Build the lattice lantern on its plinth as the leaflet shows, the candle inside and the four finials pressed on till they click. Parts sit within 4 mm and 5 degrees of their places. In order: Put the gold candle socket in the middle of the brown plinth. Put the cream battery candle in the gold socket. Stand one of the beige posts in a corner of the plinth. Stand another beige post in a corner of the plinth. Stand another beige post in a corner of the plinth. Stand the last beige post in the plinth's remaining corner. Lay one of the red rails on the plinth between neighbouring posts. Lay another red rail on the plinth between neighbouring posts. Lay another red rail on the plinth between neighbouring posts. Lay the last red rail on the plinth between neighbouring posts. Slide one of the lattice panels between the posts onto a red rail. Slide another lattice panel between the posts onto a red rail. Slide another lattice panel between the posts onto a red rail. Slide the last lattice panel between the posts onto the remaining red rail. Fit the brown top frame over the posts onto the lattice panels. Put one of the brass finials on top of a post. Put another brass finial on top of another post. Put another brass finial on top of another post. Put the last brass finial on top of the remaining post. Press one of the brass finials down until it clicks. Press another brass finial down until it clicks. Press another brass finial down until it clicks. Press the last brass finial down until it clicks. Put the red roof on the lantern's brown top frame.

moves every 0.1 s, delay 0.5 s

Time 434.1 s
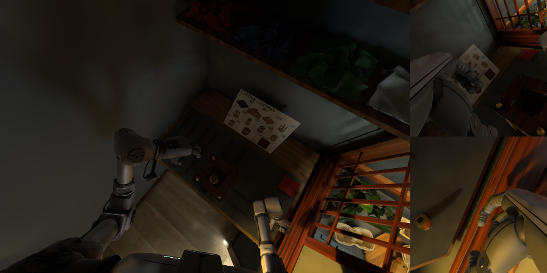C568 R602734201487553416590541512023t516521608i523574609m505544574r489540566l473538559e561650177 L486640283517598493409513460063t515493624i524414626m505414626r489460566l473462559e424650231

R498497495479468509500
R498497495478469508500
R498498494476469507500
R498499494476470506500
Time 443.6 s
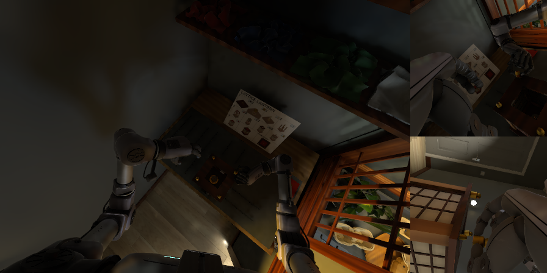C568 R541690275415541532457479412005t516530608i522556610m505545563r488542556l472539552e577650208 L486640283517598493409513460063t515493624i524414626m505414626r489460566l473462559e424650231

R501503500
R500504500
R500506500
R500506500
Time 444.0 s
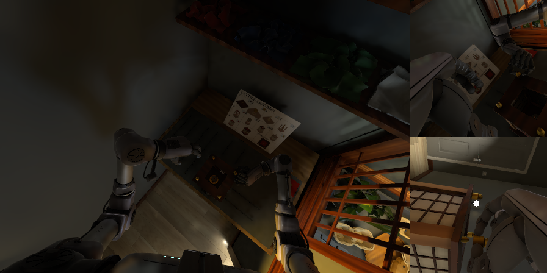C568 R541691275416544531456478413005t516530608i522556610m505545563r488542556l472539552e576650207 L486640283517598493409513460063t515493624i524414626m505414626r489460566l473462559e424650231

R500505500
R500504500
hold
hold
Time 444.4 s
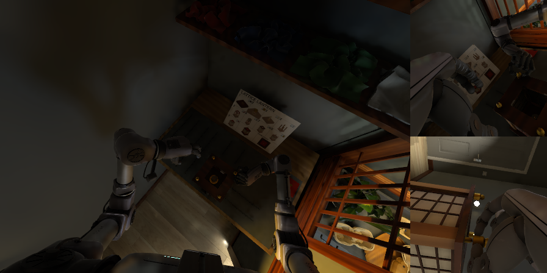C568 R541692274416544531457478413005t516530608i522556610m505545563r488542556l472539552e576650208 L486640283517598493409513460063t515493624i524414626m505414626r489460566l473462559e424650231

hold
hold
Rt501505498i500496498m500500499r500501500l500501499
R500499500t500502499i500499499m500500499l500501500
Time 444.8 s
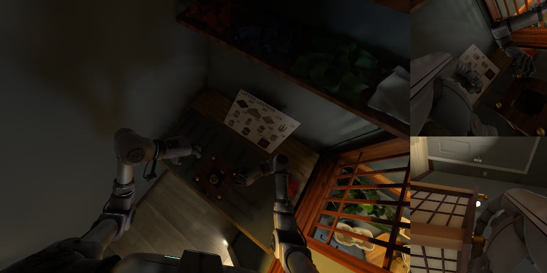C568 R541694274416544531457478413005t516530608i522556610m505545563r488542556l472539552e575651209 L486640283517598493409513460063t515493624i524414626m505414626r489460566l473462559e424650231

Rt500499500i500501500m500500501r500499500l500499500
Rm500500501r500499500l500499501
Rt500498500i500501500
R502499499t500498500i500501500
R506492499t500497500i500504500m500500501r500500501l500500501
R510484500501501501500t500495500i501509500m500499505r500499505l500499504
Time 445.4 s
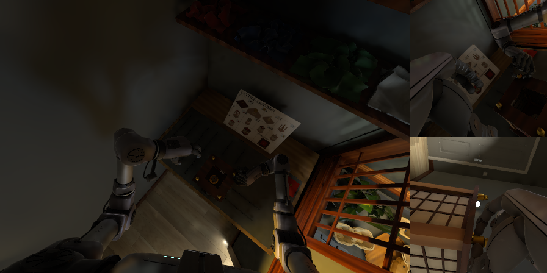C568 R541694274416544531456478413005t516530608i522557610m505545563r488542556l472540551e575651209 L486640283517598493409513460063t515493624i524414626m505414626r489460566l473462559e424650231

R509475508502502504500t500492500i501511500m500500506r500499505l500499505
R504472518502503506500t500494500i501509500m500500506r500499506l500499505
R497478533502505506500t500498500m500500505r500499505l500499504
R490489542502506506500t500501500m500499504
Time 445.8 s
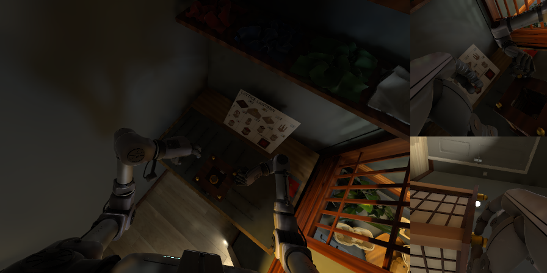C568 R541694274416544531456478413008t516529608i522558610m505545564r488542556l472539552e576651208 L486640283517598493409513460063t515493624i524414626m505414626r489460566l473462559e424650231

R488497538501505504500r500500502
R491502526500504501500
R496502512m500500501r500500501
hold
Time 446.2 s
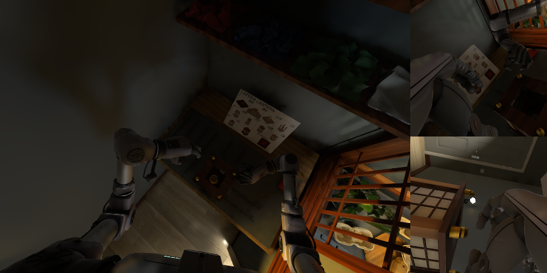C568 R544685277415541534455478413019t516522608i523568610m505544569r489541561l473538556e582649208 L486640283517598493409513460063t515493624i524414626m505414626r489460566l473462559e424650231

hold
hold
B500500499
B498497490
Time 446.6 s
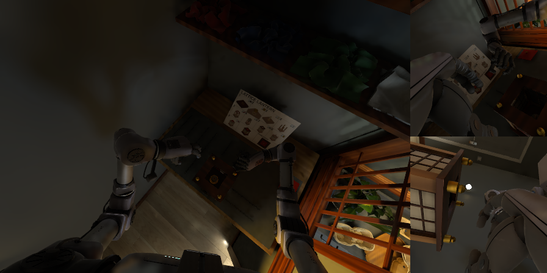C568 R540681293415534540451477416020t516522608i523571610m505543574r489540565l473537559e577648220 L486640283517598493409513460063t515493624i524414626m505414626r489460566l473462559e424650231

B495492473
B492486455
B491483444
B490482441
B491483445
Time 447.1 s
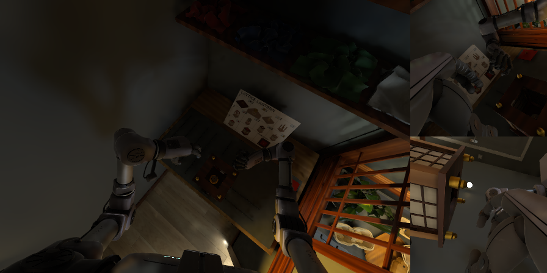C568 R540681295416535542449477417020t516522608i523571610m505543574r489540566l473537559e577648221 L487640283517598493409513460063t515493624i524414626m505414626r489460566l473462559e424650231

B492487456
B496493474
hold
hold
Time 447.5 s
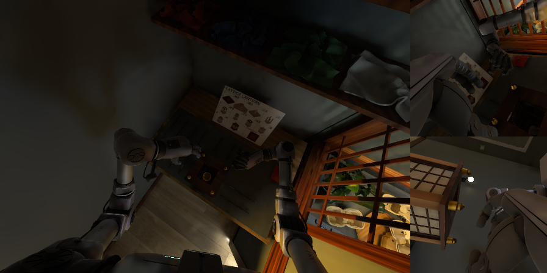C568 R533682295416535542449477417020t516522608i523571610m505543574r489540566l473537559e572649218 L480641284517598493409513460063t515493624i524414626m505414626r489460566l473462559e419651233

hold
hold
hold
Lt502499500i500498500
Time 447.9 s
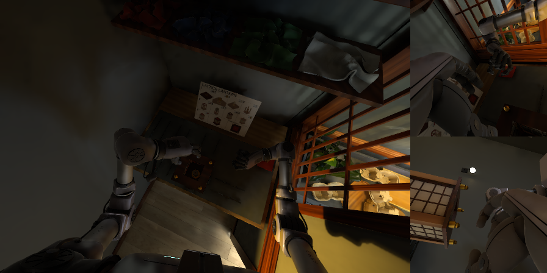C568 R539678295416535542449477417020t516522608i523571610m505543574r489540566l473537559e575644221 L485636284517598493409513461063t515493624i524414626m505414626r489460566l473462559e423646233

Lt525485500i501489499m500492501r500501504
Lt549461490i504465490m500476501r500496526l500500511
Lt552439472i505454480m500454493r498460552l498485536
Lt525428457i505459475m500449481r492408535l489444541
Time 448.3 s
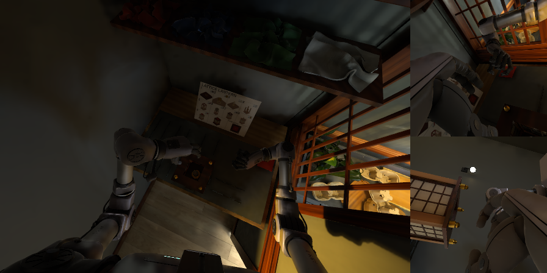C568 R538678295416535542449477417020t516522608i523571610m505543574r489540566l473537559e575644222 L485636284517598493409513460063t515493624i524414626m505414626r489460566l473462559e422646232

Lt491439460m500465481r491403502l483420514
Lt481464476i501491491m500484488r494436478
Lt491489492i500498498m500496497r498482488
Lt496503504i498516515m500514509r500500499l499494495
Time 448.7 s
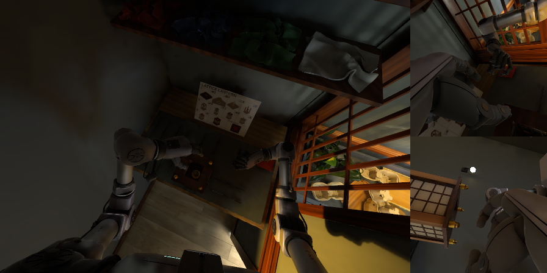C568 R538678295416535542449477417020t516522608i523571610m505543574r489540566l473537559e575644222 L485636284517598493409513460060t554469621i526390621m505397627r489460584l473463567e422646232

Lt495518511i495548529m500561517r504538520l503514509
Lt485531512i492578525m500594488r508583506l511551512
Lt474541505i493575509m500581460r508590471l515575485
Lt470539496m500540452r504559448l512559462
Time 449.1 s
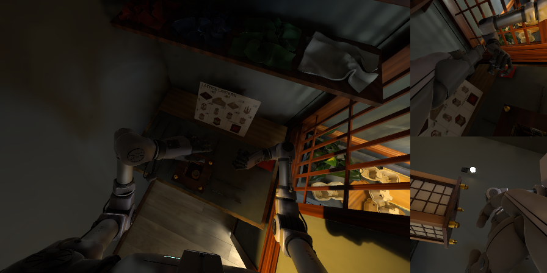C568 R538678295416535542449477417020t516522608i523571610m505543574r489540566l473537559e575644222 L485636284517598493409513460028t560399576i530359599m505353608r480358600l457385592e422646232

Lt477527493i498520496r501519463l505527464
Lt489513497i500505499m500501491r500503488
Lt496503497i500503499m500500498r500500494l500501494
L502503501500501499500t499502499m500500499l500500495
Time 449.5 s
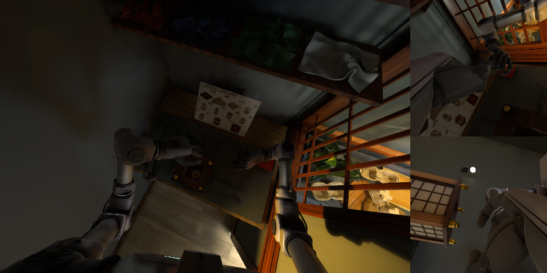C568 R538678295416535542449477417020t516522608i523571610m505543574r489540566l473537559e575644222 L485636284517598493409513460000t550421587i523421629m505436613r486423617l465419603e422646232

L506510503499503498500t499502499
L513521506499505496500t498501498
L521534509500508493500i500501500
L527545510502509492500t499500499i500500501
